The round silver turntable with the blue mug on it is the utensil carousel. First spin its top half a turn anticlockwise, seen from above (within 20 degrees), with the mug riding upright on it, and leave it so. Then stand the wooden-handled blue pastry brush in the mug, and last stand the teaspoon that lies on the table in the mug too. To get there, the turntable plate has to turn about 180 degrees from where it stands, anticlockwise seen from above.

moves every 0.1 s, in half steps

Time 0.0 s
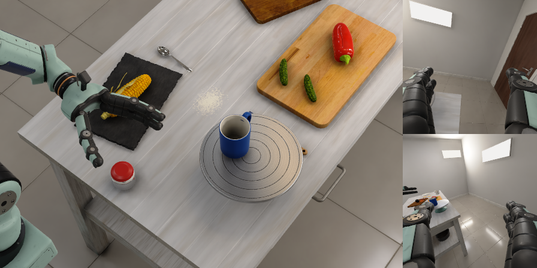C557 R401807309592512538535520408152t500408677i515590678m485590678e282734308 L447805447573509433437473428152t500592677i515409678m485409678e372729445

hold
hold
Le487500506
Le479500511
Le477502512
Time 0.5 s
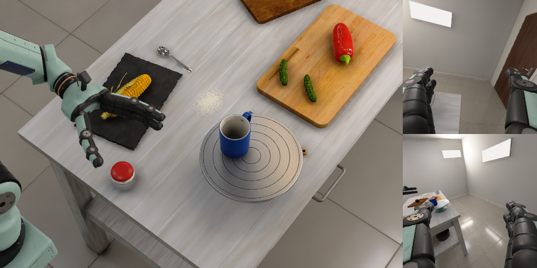C557 R401807309592512538535520408152t500408677i515590678m485590678e282734308 L447805447573509433437473428152t500592677i515409678m485409678e370729446

Le478502510
Le478502510
Le476502510
Le476502510
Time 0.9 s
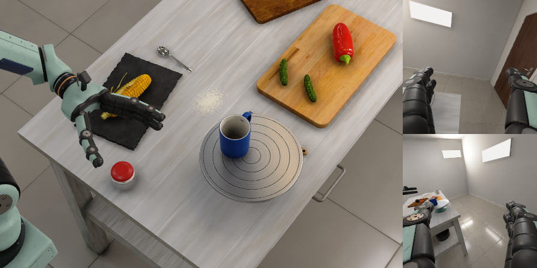C557 R401807309592512538535520408152t500408677i515590678m485590678e282734308 L447805447573509432437473428152t500592677i515409678m485409678e366729449

Le475502513
Le475502513
Le475504513
Le473504513
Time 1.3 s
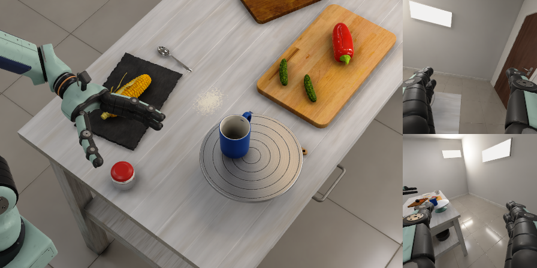C557 R401807309592512538535520408152t500408677i515590678m485590678e282734308 L447805447573509432437473428152t500592677i515409678m485409678e361730451

Le471506514
Le471506514
Le469508515
Le468508517
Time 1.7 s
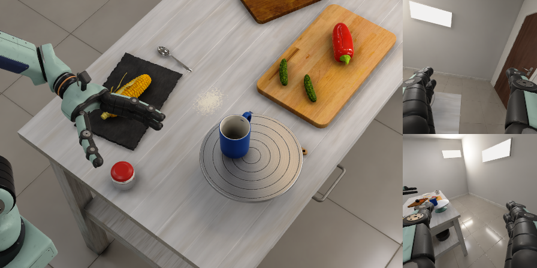C557 R401807309592512538535520408152t500408677i515590678m485590678e282734308 L447805447573509432437473428152t500592677i515409678m485409678e355731454

Le468508517
Le468510517
Le466512520
Le465512520
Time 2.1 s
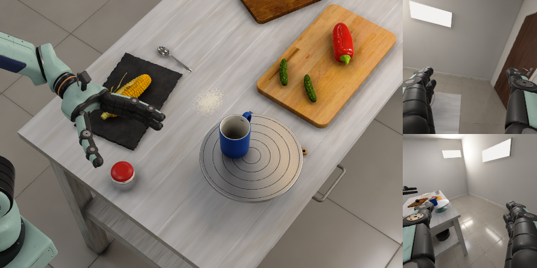C557 R401807309592512538535520408152t500408677i515590678m485590678e282734308 L447805447573509432437473428152t500592677i515409678m485409678e348733459

Le465514520
Le465516520
Le465516522
Le464518525
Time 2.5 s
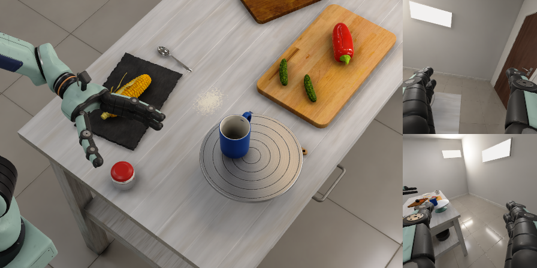C557 R401807309592512538535520408152t500408677i515590678m485590678e282734308 L447805447573509433437473428152t500592677i515409678m485409678e341736463

Le464520525
Le464522525
Le464522525
Le464524525
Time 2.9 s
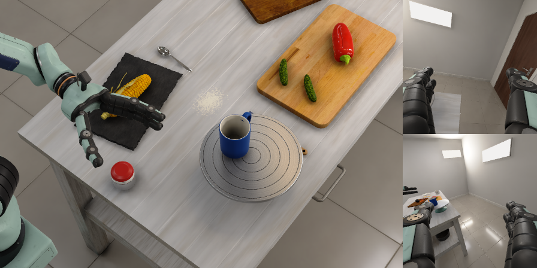C557 R401807309592512538535520408152t500408677i515590678m485590678e282734308 L447805447573509432437473428152t500592677i515409678m485409678e334741469

Le466526524
Le467528526
Le467528528
Le467530528
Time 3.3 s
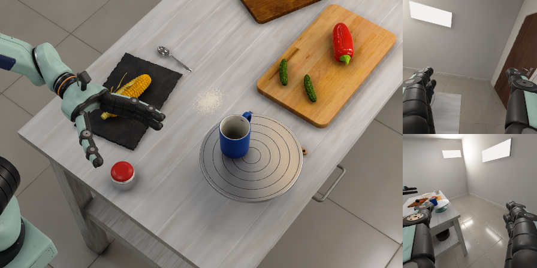C557 R401807309592512538535520408152t500408677i515590678m485590678e282734308 L447805447573509432437473428152t500592677i515409678m485409678e327747475

Le469532527
Le471534527
Le471534527
Le473534526
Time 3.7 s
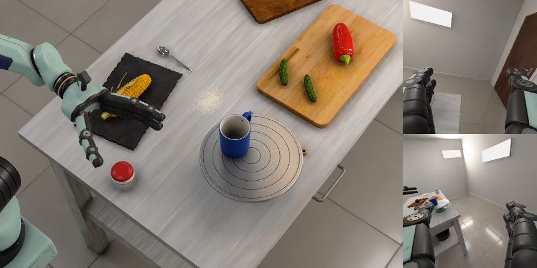C557 R401807309592512538535520408152t500408677i515590678m485590678e282734308 L447805447573509433437473428152t500592677i515409678m485409678e321754481

Le475536525
Le475536527
Le477538527
Le479538526
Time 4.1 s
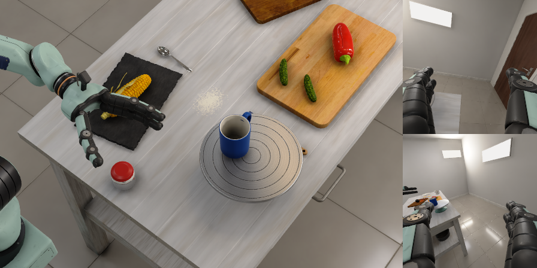C557 R401807309592512538535520408152t500408677i515590678m485590678e282734308 L447805447573509433437473428152t500592677i515409678m485409678e316762487

Le480538523
Le482536523
Le485538524
Le485538524
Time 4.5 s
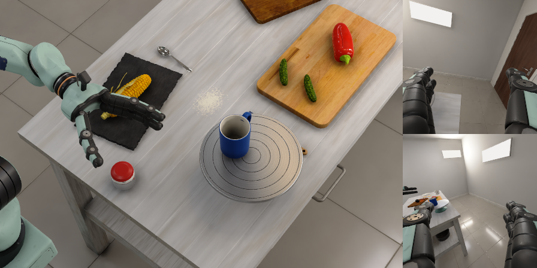C557 R401807309592512538535520408152t500408677i515590678m485590678e282734308 L447805447573509433437473428152t500592677i515409678m485409678e312770492

Le486538522
Le488536521
Le490536520
Le492536520
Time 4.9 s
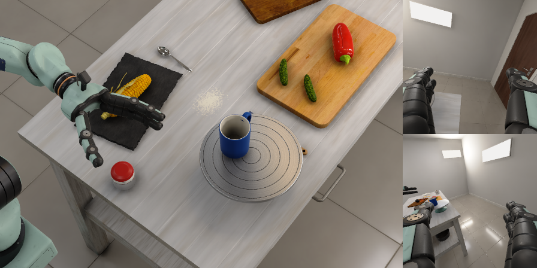C557 R401807309592512538535520408152t500408677i515590678m485590678e282734308 L447805447573509433437473428152t500592677i515409678m485409678e310778496

Le492536520
Le493532517
Le496534518
Le495534516
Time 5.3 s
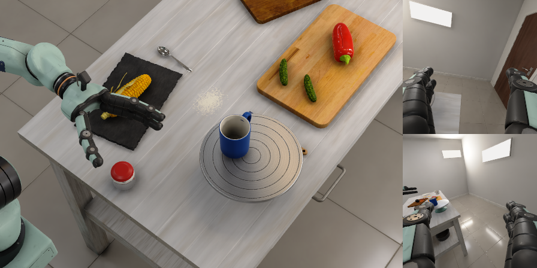C557 R401807309592512538535520408152t500408677i515590678m485590678e282734308 L447805447573509433437473428152t500592677i515409678m485409678e308786500

Le497532516
Le498530513
L506500500503498501500
L515504501504494505500
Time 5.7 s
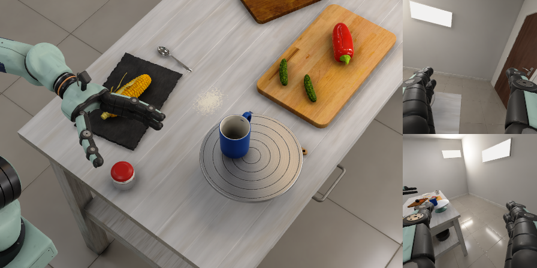C557 R401807309592512538535520408152t500408677i515590678m485590678e281734308 L447805447574509433437473427152t500592677i515409678m485409678e308791503

L533508504506488511500
L551512506508484516500
L568514509511478520500
L582518511512474523500
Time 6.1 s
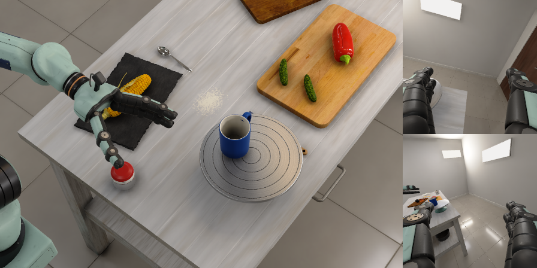C557 R401807309592512537535520408152t500408677i515590678m485590678e281734308 L457808449579521442448471419152t500592677i515409678m485409678e316778501

L588520511514474523500e586404480
L593522513514474523500e596412478
L590520512511476521500e597418470
L584518512511476520500e597420457
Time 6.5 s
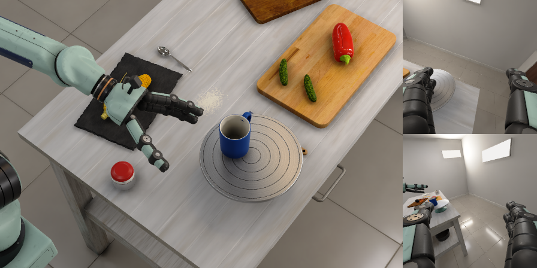C557 R401807309592512537535520408152t500408677i515590678m485590678e282734308 L474812451582537457466471411152t500592677i515409678m485409678e336759496

L580516511511478520500e595420445
L580516511512478517500e596424434
L580516511512478517500e597430423
L573514509510480516500
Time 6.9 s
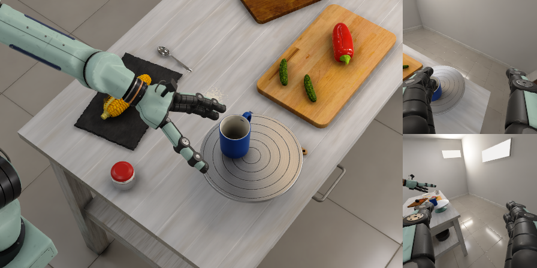C557 R401807309592512537535520408152t500408677i515590678m485590678e282734308 L493817455581553474486475404152t500592677i515409678m485409678e356744484

L561512507509484514500
L551512506506486511500
L547510508506488511500
L547508508508488510500e559480442
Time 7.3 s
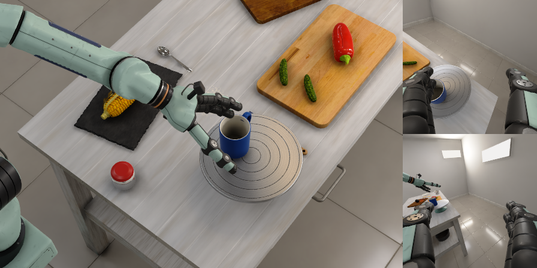C557 R401807309592512537535520408152t500408677i515590678m485590678e282734308 L504819457578561485498479402152t500592677i515409678m485409678e372736470

L542508507507488508500
L537508502504490507500
L534508506504490507500
L533508504505492509500
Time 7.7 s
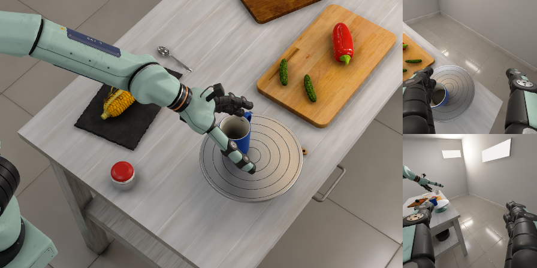C557 R401807309592512537535520408152t500408677i515590678m485590678e282734308 L511821458575566492505482402152t500592677i515409678m485409678e382733461

L533508504505492509500
L534508506505490509500
L535508505505490509500
L538508506505490509500
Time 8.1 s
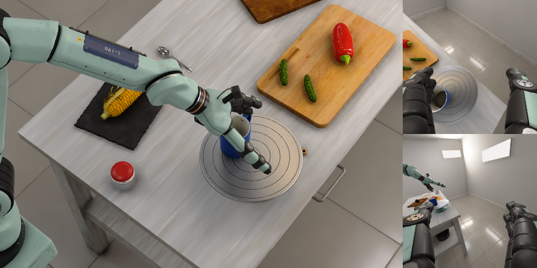C557 R401807309592512537535520408152t500408677i515590678m485590678e282734308 L519823459570572500513486402152t500592677i515409678m485409678e391734457

L540508506505488509500
L540508508508488510500
L544508506508486510500
L553510508509484514500
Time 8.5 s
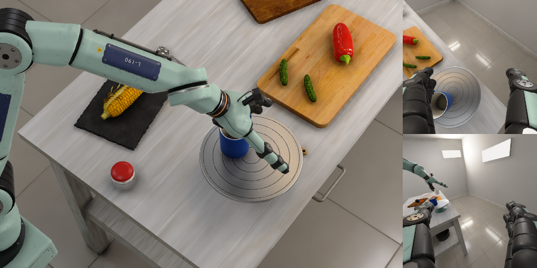C557 R401807309592512537535520408152t500408677i515590678m485590678e282734308 L528825461564576508523492403152t500592677i515409678m485409678e401738458

L555510507510482516500
L544508504508486512500
L526506502506490506500
L509500501
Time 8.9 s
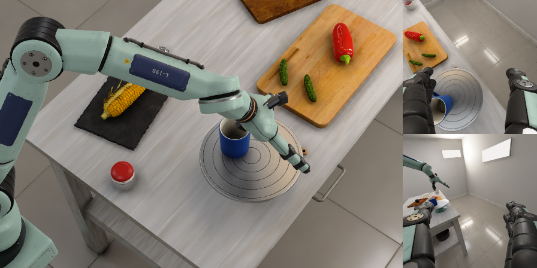C557 R401807309592512537535520408152t500408677i515590678m485590678e282734308 L537827462555581518533499405152t500592677i515409678m485409678e414743457

hold
L500500500
hold
hold
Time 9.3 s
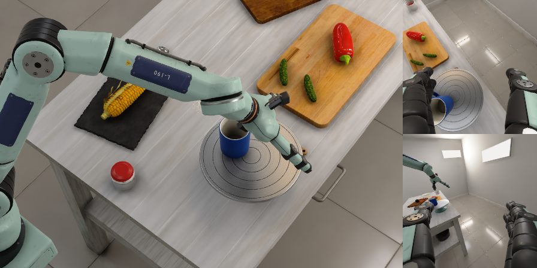C557 R401807309592512538535520408152t500408677i515590678m485590678e282734308 L537827462555581519533500406152t500592677i515409678m485409678e414744457

Lt500489505i500506503m500506503
Lt500457513i500528510m500528510
Lt500417509i500556513m500556513
Lt500390488i500569508m500569508
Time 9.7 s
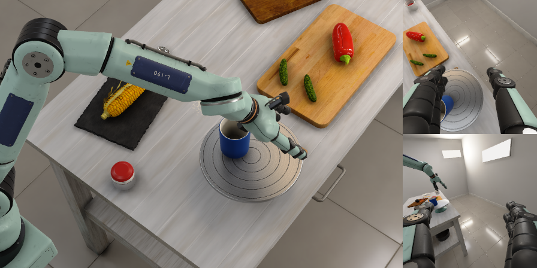C557 R401807309592512538535520408152t500408677i515590678m485590678e282734308 L537827462555581519533500406066t500533690i515445690m485445690e414744457

Lt500403471i500549503m500549503
Lt500441473
hold
Lt500478486
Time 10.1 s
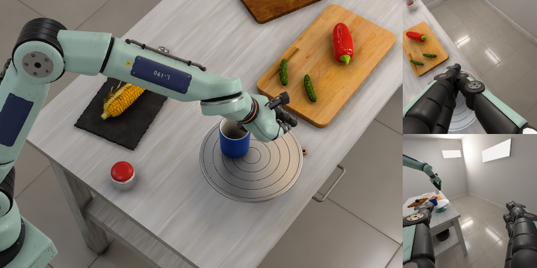C557 R401807309592512538535520408152t500408677i515590678m485590678e282734308 L537827462555581519533500406000t500477675i515470692m485470692e414744457

Lt500481487i500512499m500512499
L505506503t500482486
L511514509498498501500t500483487
L525528517498496501500t500480484i500514498m500514498
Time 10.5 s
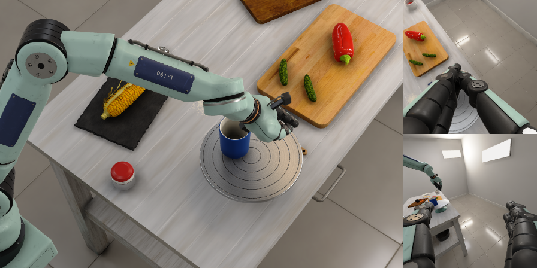C557 R401807309592512538535520408152t500408677i515590678m485590678e282734308 L538829463555581519534499406000t500478676i515471692m485471692e416744457

L536542526497494499500t500478483i500514498m500514498
L544554530499494496500i500513499m500513499
L545560533499494496500t500478482i500509499m500509499
L541562528497494497500t500479483i500508499m500508499
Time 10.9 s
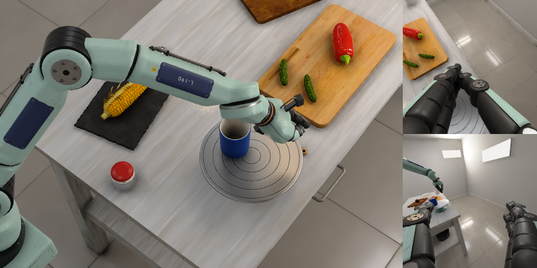C557 R401807309592512537535520408152t500408677i515590678m485590678e282734308 L547840470555581520538497408000t500477675i515471692m485471692e425751458

L534564527497494497500t500479482
L521568518499496498500
L508570512t500481483i500509499m500509499
L499568504i500508499m500508499
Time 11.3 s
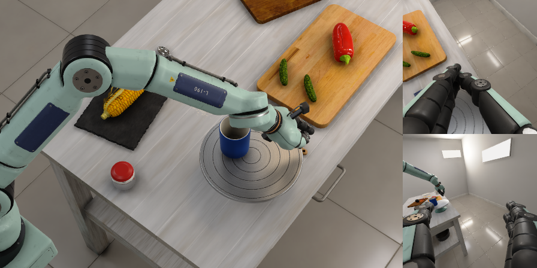C557 R401807309592512538535520408152t500408677i515590678m485590678e282734308 L551853473555581521540496409000t500476674i515470692m485470692e433758459

L492566501499498498500t500481482
L491556499t500479480i500507500m500507500
L493540498t500482483i500508500m500508500
L497526499i500508500m500508500
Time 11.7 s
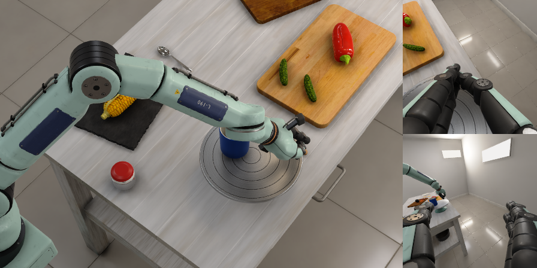C557 R401807309592512538535520408152t500408677i515590678m485590678e282734308 L550865473555580521541496409000t500476672i515469692m485469692e436761457

L498520501
L500512500t500482484i500510499m500511499
L500514500i500511499m500511499
Li500508499m500516498
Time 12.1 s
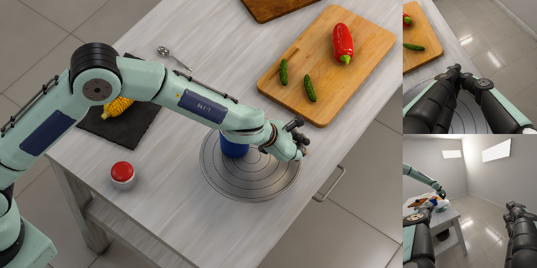C557 R401807309592512538535520408152t500408677i515590678m485590678e282734308 L550866473556580522541497409000t500477672i515470692m485470692e437761456

Lt500483484
Lm500518497
Lt500482483i500506500m500518498
Lt500482484m500522497
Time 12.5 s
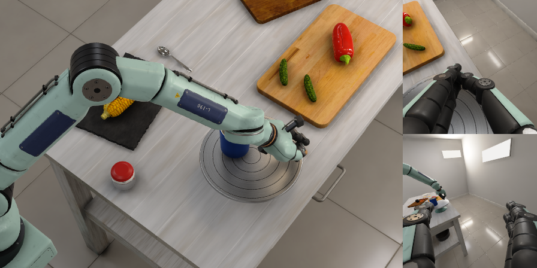C557 R401807309592512538535520408152t500408677i515590678m485590678e282734308 L550866473555580522541497409000t500478672i515471692m485472692e437761456

L502510506m500526496
L500508513t500481483i500507499m500528495
L497506524t500481483i500510499m500529494
L494506534m500516497
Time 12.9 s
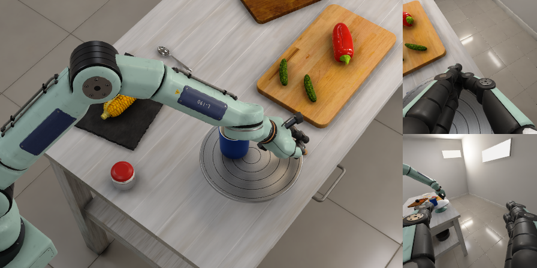C557 R401807309592512538535520408152t500408677i515590678m485590678e282734308 L549866477555580522541497409000t500479672i515473692m485475691e437761458

L487506549t500480482i500510499m500510499
L477506558t500480483i500509499m500508499
L468506563i500510499m500507499
L461506559t500480483m500510499e471492539
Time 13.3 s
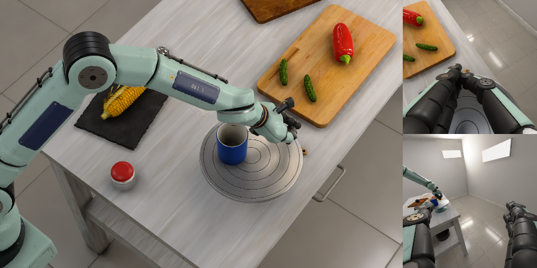C557 R401807309592512538535520408152t500408677i515590678m485590678e282734308 L545866486555580522541497409000t500479672i515472692m485473692e433760463

L453506554t500481484m500512499
L445506550t500480483m500510499
L440506541m500514498
L435506532m500512499
